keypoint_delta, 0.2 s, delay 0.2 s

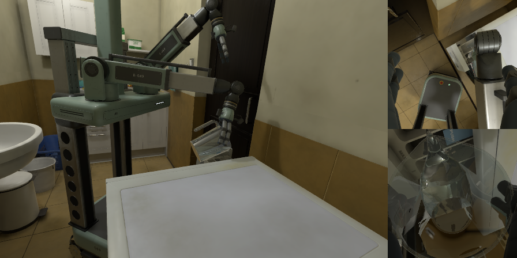R 126 288 791, -28 90 -33, 20 -28 -94, 115, tips 0 -70 146, 12 66 149, -12 59 148. L 152 -72 990, 33 93 -15, -13 -12 -98, 126, tips 0 75 145, 12 -74 147, -12 -74 147. Camera 350, 2 29 96, 100 -7 0

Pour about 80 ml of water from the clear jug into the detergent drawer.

R506498501493494484490501513t500517504i500490503m500474501 L500500500
